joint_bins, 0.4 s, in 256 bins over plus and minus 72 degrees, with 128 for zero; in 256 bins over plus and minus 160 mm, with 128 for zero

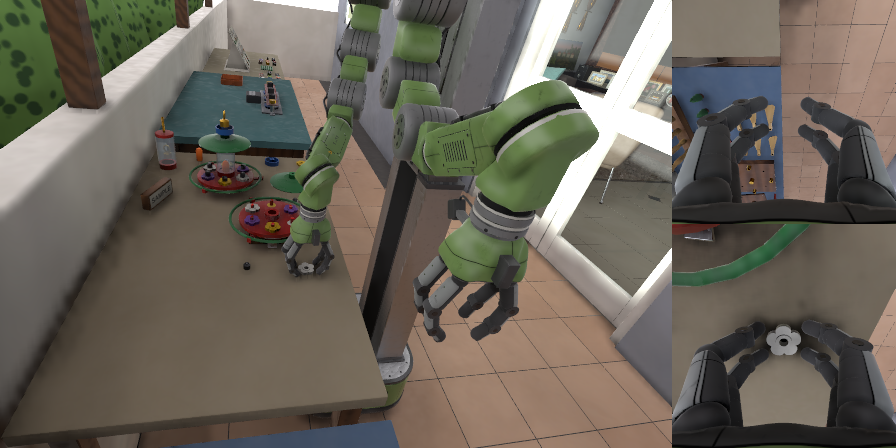R joints -68 15 26 38 152 94 33, 256 244 15, 0 0 -100, -99 -12 0, 40, tips 18 -28 147, 18 28 147, -18 28 147, -18 -27 147. L joints 83 1 62 54 70 -159 -16, 133 655 269, 0 0 -100, -100 3 0, 36, tips 18 26 146, 18 -26 146, -18 -26 146, -18 26 146. Torso joints 842. Base. Camera 390 944 611, -22 -81 -54, -97 18 13

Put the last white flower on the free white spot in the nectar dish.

128 129 127 128 128 127 128 31 128 140 128 128 117 128 128 118 128 128 139 128 128 128 128 128 128 128 128 73 128 128 128 128 128 128 128 128 128 128 128 128 128 128 128 128
